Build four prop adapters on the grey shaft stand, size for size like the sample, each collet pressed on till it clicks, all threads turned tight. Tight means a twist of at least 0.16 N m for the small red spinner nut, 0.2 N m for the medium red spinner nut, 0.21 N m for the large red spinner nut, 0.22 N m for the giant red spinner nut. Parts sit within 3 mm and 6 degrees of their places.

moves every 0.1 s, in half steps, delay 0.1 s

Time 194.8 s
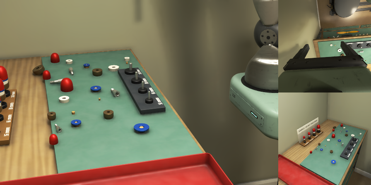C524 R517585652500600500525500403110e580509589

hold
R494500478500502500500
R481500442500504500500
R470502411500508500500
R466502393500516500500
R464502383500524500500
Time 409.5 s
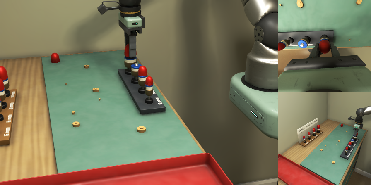C524 R495624592500600500475500597038e569538636

R500504500500610500500e505458458
R500504500500610500500
R500504498500612500500
R500504498500614500500
R500504500500612500500e499466450
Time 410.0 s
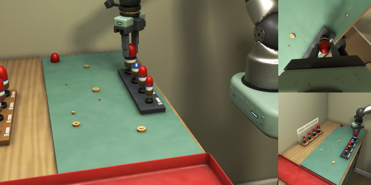C524 R495624592500600500573500568038e570526622

R500502500500612500500
R500502500500612500500
R500502500502612498500
R500502500500612498500e495482458
R500502500500612500500
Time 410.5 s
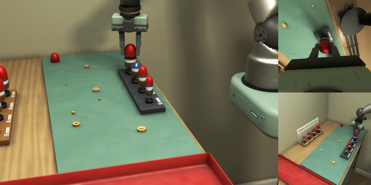C524 R495624592500600500594500467038e570518609

R500502500500610500500
R500502500500610500500
R500502500500612500500e493492470
R500502500500612498500
R500502500500610500500
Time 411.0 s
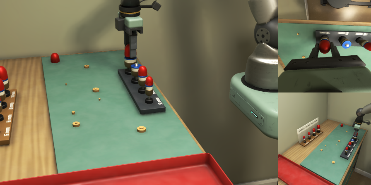C524 R495624592500600500515500401038e569514599

R500502500500612500500
R500502500500612500500
R500502500500612500500
R500502500500612500500e496498484
R500502500500610500500
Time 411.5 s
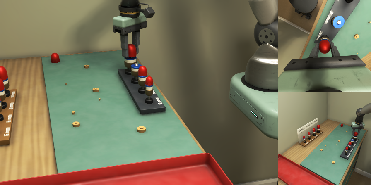C524 R495624592500600500420500440038e568513591

R500502500500610500500
R500502500500612500500
R500502500500612500500
R500502500500610500500
R500502500500612500500e496500488
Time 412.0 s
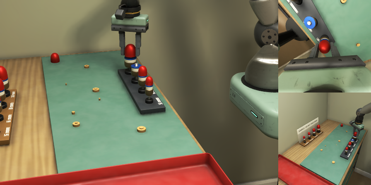C524 R495624592500600500409500542038e567512585

R500502500500612500500
R500502500500612500500
R500502500500604500500
R500502500500564500500
hold
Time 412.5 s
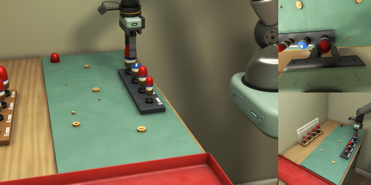C524 R495624592500600500488500599038e567512581

hold
R500502500500500500500
hold
R500502500500500500510
hold
hold
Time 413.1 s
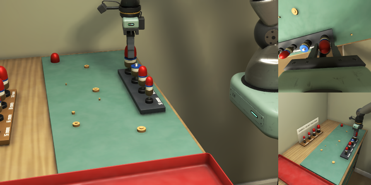C524 R495624592500600500492500600048e567512581

hold
R500500500500492500500
R498500500500450500500
R498500500500406500500e502502518
R500500500500388500500
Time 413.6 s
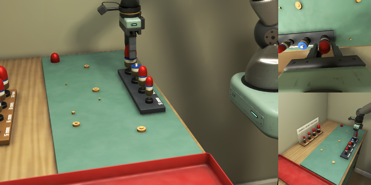C524 R494624592500600500455500589048e567512583

R500498502500386500500
R500500498500386500500
R500500500500386500500e502502522
R500500500500386500500
R500500500500386500500
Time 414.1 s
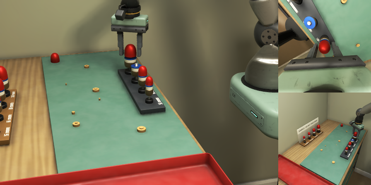C524 R494624592500600500400500500048e568512588

R500500500500386500500
R500500500500386498500e502506526
R500500500500386498500
R500500500500386500500
R500498500500386500500
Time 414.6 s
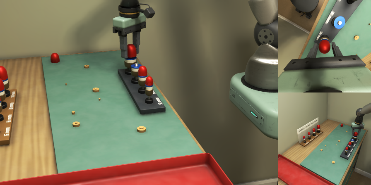C524 R494624592500600500456500410048e569514594

R500500500500386500500e503508534
R500500500500386500500
R500500502500386500500
R500500500500386500500
R500500500500386500500e503516542
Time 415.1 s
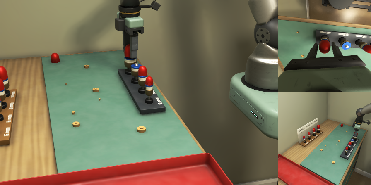C524 R494624592500600500561500421048e570516603

R500500500500386498500
R500500500500386498500
R500500498500386500500
R500500500500386500500e503526552
R500500500500386500500
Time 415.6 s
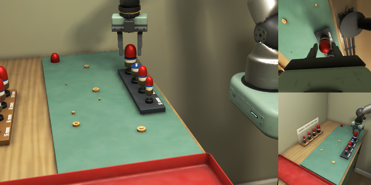C524 R495624592500600501598500519048e570522616

R500500500498394500460
R500500500500434500460
R498500500500480500462
R498500500500498500500
R498500500500508500500
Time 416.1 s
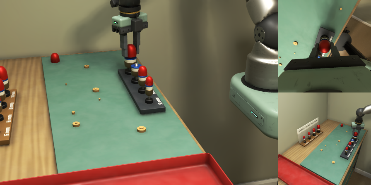C524 R495624592500600500576500566038e570526623

R498500500500550500500
R498500500500596500500e501474460
R498500500502614500500
R498500500502616500500
R498500500500616500500
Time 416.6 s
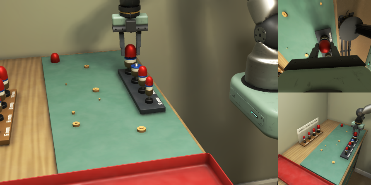C524 R495624592500600500599500489038e570520612

R500500502500614500500e499480456
R500500500502614500500
R500500500502614500500
R500500500500614500500e495488466
R500500500500614500500
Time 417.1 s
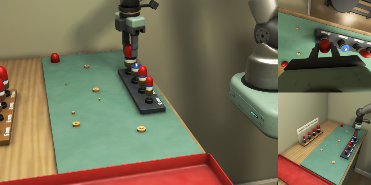C524 R494624592500600500534500406038e569515601

R500500500500614500500
R500500500500614500500
R500500500500616500500e498496476
R500500500500616500500
R500500500500614500500
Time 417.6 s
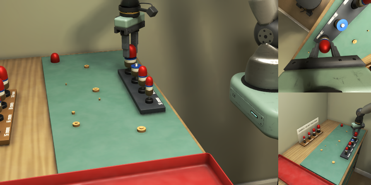C524 R495624592500600500431500428038e569513593

R500500500500614500500
R500500500500614500500
R500500500500614500500e496498484
R500500500500614500500
R498500500500614500500
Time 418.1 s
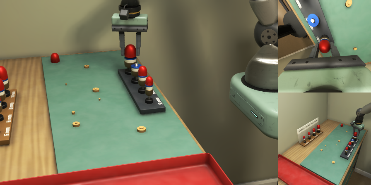C524 R495624592500600500405500530038e568512587

R498500498500614500500
R498500500500616500500
R498500500500614500500e498500488
R498500500500606500500
R498500500500566500500
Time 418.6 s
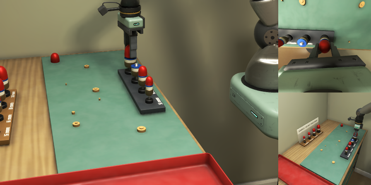C524 R495624592500600500482500598038e567512582

hold
hold
hold
R498500500500500500510
hold
hold
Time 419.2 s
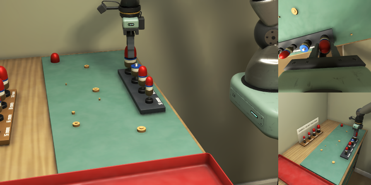C524 R494624592500600500492500600048e567512581

hold
R500500500500472500500
R500500500500426500500
R500500500500396500500
R500500500500386500500e504500522
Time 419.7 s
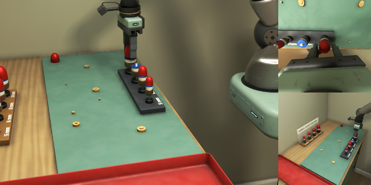C524 R494624592500600500446500584048e567512583

R500500500500384500500
R500500502498386500500
R500500500498386500500
R500500500500386500500
R500500500500386500500e502504524
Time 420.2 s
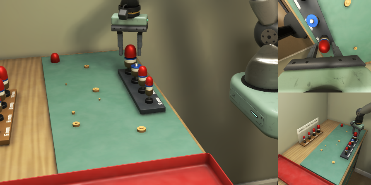C524 R494624592500600500401500488048e568512588

R500500500500386500500
R500500500500386500500
R500500498500386500500
R500500500500386500500e503506530
R500500500500386500500
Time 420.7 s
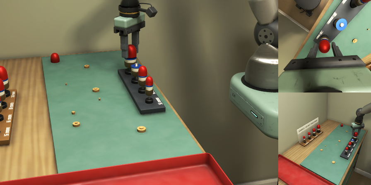C524 R494624592500600500466500406048e569514595

R500502502500386500500
R500500500500386500500
R500500500500386500500e503512538
R500500500500386500500
R500502500500386500500
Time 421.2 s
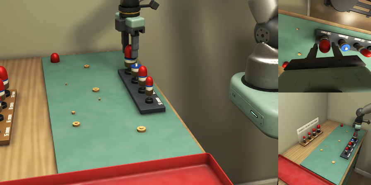C524 R494624592500600500569500428048e569516605

R500500500500386500500e503520544
R500500500500386500500
R500500500500386500500
R500500498500386500500e501528552
R500500500500386500500
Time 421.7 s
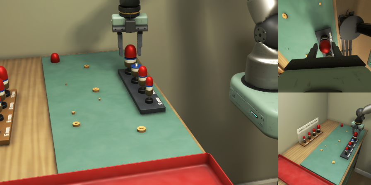C524 R494624592500600500595500531048e570523618

R500502502500412500460
R500502500500460500460
R500500498500492500462
R500500498500500500500
R500500498500526500500
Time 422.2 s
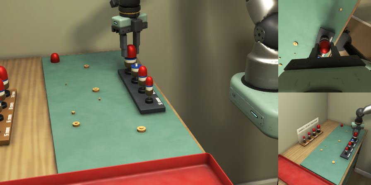C524 R494624592500600500576500565038e570526623

R500500498500574500500
R500500498500606500500e501472456
R500502498500614500500
R500500498500616500500
R498500498500616500500
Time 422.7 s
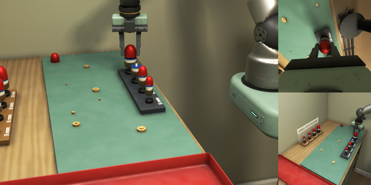C524 R495624592500600500598500479038e570519611

R498500498500616500500e497482458
R498500498500614500500
R498500498500614500500
R498500498500616500500
R498500500500616500500e497492470
